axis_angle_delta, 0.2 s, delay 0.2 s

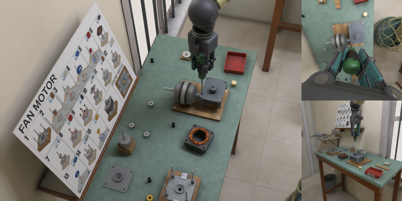R 681 -74 250, 0 0 -100, -92 39 0, 31. Camera 446 786 1278, 27 -53 -80, -93 -34 -9

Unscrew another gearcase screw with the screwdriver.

position: -0.1 0.2 0.0; rotation: -0.01 0.00 -1.00 46.6; gripper: 2.0
